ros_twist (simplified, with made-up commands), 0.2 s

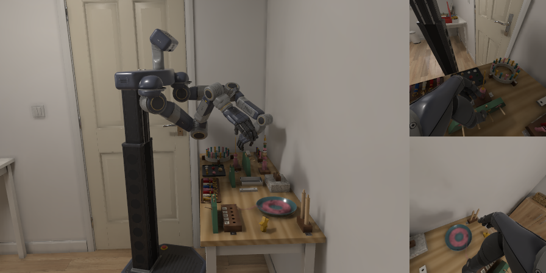R 511 -201 342, 21 25 -94, 79 -62 1, 96, tips 15 -12 123, 21 106 124, 4 106 125, -13 107 122, -28 104 102. L 461 265 166, 1 57 -82, 98 17 12, 33, tips 15 -23 124, 21 -71 126, 4 -71 125, -12 -72 122, -27 -73 109. Base. Camera 667 -1543 664, -24 94 -24, 97 24 -2

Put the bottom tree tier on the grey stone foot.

right_twist: {linear: {x: 0.000, y: 0.000, z: 0.000}, angular: {x: 0.00, y: 0.00, z: 0.00}}
right_gripper: {position: 0.096}
right_thumb: {thumb_x: 0.000, thumb_y: 0.000, thumb_z: 0.000}
right_index: {index_x: 0.000, index_y: 0.000, index_z: 0.000}
right_middle: {middle_x: 0.000, middle_y: 0.000, middle_z: 0.000}
right_ring: {ring_x: 0.000, ring_y: 0.000, ring_z: 0.000}
right_little: {little_x: 0.000, little_y: 0.000, little_z: 0.000}
left_twist: {linear: {x: -0.004, y: -0.021, z: -0.104}, angular: {x: 0.17, y: -0.02, z: -0.03}}
left_gripper: {position: 0.033}
left_thumb: {thumb_x: 0.000, thumb_y: 0.000, thumb_z: 0.000}
left_index: {index_x: 0.000, index_y: 0.000, index_z: 0.000}
left_middle: {middle_x: 0.000, middle_y: 0.000, middle_z: 0.000}
left_ring: {ring_x: 0.000, ring_y: 0.000, ring_z: 0.000}
left_little: {little_x: 0.000, little_y: 0.000, little_z: 0.000}
cmd_vel: {linear: {x: 0.000, y: 0.000}, angular: {z: 0.00}}
